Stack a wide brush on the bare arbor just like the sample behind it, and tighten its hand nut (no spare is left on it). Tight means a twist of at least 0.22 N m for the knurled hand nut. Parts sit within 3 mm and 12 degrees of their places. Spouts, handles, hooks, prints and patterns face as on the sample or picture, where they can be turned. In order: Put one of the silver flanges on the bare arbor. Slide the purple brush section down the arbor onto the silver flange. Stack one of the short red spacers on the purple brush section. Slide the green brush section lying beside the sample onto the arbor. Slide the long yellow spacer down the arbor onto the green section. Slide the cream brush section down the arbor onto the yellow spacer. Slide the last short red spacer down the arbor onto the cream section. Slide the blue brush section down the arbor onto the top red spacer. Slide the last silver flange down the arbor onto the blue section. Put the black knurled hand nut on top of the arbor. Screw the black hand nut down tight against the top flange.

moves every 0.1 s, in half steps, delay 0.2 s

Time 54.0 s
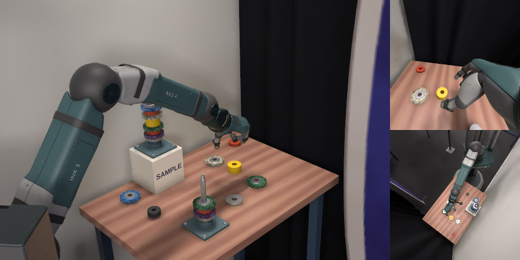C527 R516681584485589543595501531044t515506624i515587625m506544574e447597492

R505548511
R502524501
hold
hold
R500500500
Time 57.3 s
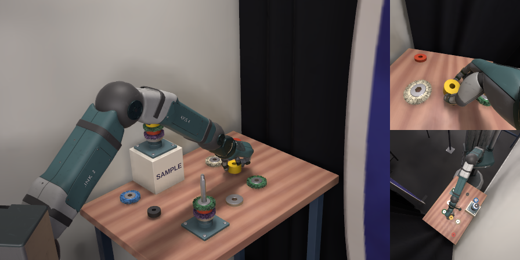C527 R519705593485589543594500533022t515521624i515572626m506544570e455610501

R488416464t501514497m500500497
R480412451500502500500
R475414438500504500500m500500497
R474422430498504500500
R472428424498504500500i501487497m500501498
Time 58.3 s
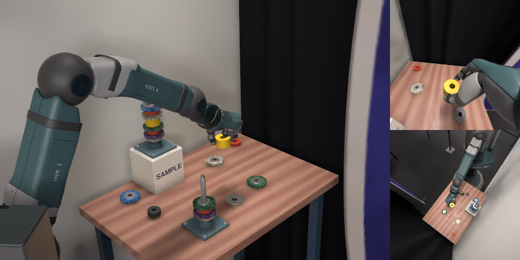C527 R510668566488589544596499528022t515521624i515571625m506545563e435584474

R463480402500510500500
R462496400499510502500
R466508407499510502500
R473516418499510502500
R479516437500508500500
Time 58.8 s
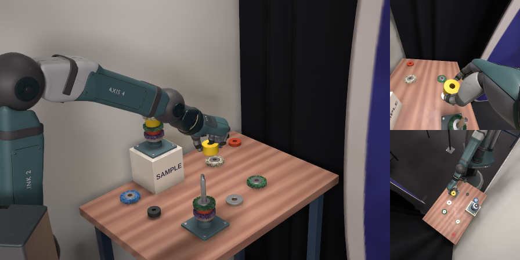C527 R500661542492589545598499520022t515521624i515571625m506545563e418578456

R486510456500506500500
R493504477
R498502490
hold
R502500500
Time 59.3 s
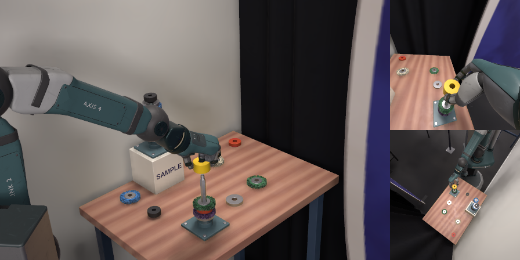C527 R495664528495589546599499513022t515521624i515571625m506545563e409577448

hold
hold
R500508502
R500516502
R500520502
R500520500
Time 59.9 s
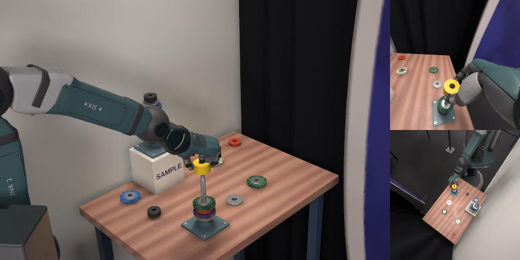C527 R495665527494589545599500513022t515521624i515571625m506545563e410577448

R500520500
R500520500
R500520500
R500522498
R500526500
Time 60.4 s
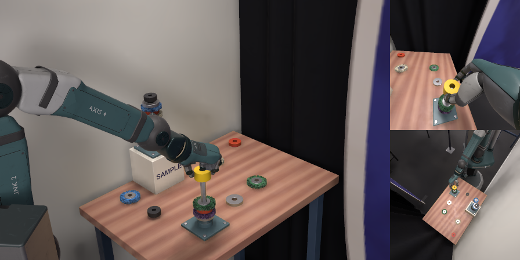C527 R496670528494589545599500513022t515521624i515571625m506545563e412577450

R502534500
R500544500
R500550500
R500546500
R502538500
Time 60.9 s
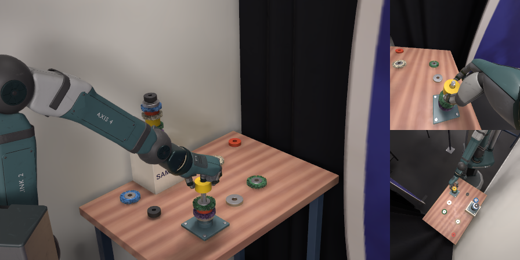C527 R495679528494589545599500513022t515521624i515571625m506545563e417577454

R500526498
R500520500
hold
R500504500
Rt500513497m500500499
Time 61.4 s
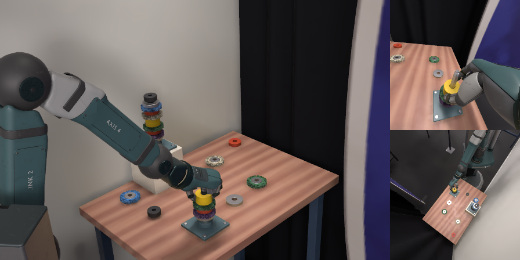C527 R496687528494589545599499513022t515521624i515571625m506545563e422578458

hold
Rt500510498i501490498
Rt500503500i500497500m500500501
R500498500t500499500i500501500m500500501
Rt500497500i500503500
R502494500t500495500i500505500
R502480500t500484500i500517500m500499505
